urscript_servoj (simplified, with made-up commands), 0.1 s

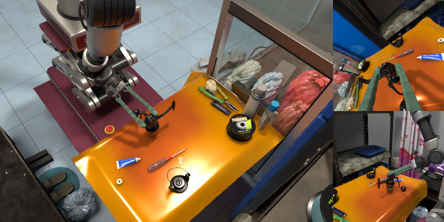R joints 13 72 -9 139 -33 -87 22, 475 -31 123, 79 27 -56, -1 -89 -45, 41. Torso joints 27. Camera 898 -342 909, -42 40 -82, 64 77 4
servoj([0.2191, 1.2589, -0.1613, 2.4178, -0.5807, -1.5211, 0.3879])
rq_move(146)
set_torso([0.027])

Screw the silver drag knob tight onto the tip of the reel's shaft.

servoj([0.2290, 1.2328, -0.2691, 2.3175, -0.8763, -1.4385, 0.4080])
rq_move(171)
